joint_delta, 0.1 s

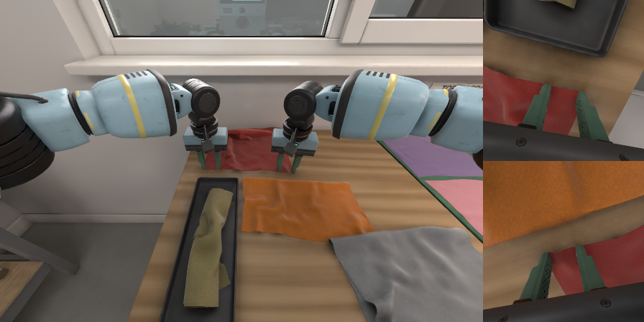R joints 139 25 -106 80 103 -81 63, 609 -138 794, 1 1 -100, 17 99 1, 33. L joints 137 17 -102 71 102 -84 54, 623 94 794, 0 1 -100, -1 100 1, 34. Torso joints 243. Base. Head 0 42. Camera 246 0 1149, 74 0 -67, 0 -100 0

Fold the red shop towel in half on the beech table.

R497495500495500501500496 L498496500497499500501495 B500500500
